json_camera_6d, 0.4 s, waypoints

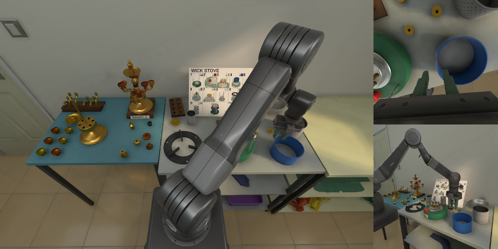R 456 59 833, 0 67 74, 97 17 -15, 30. Base. Head 0 48. Camera 1575, 0 -67 -74
{"arm": {"position": [0.456, 0.059, 0.833], "rotation": [0.228, -0.723, 0.652, 0.974, 0.172, -0.149], "gripper": 0.030}, "base": [0.000, 0.000, 0.000], "head": [0.001, 0.839]}

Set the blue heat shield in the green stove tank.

{"arm": {"position": [0.457, 0.105, 0.885], "rotation": [0.227, -0.724, 0.651, 0.974, 0.169, -0.151], "gripper": 0.030}, "base": [0.000, 0.000, 0.000], "head": [0.001, 0.839]}
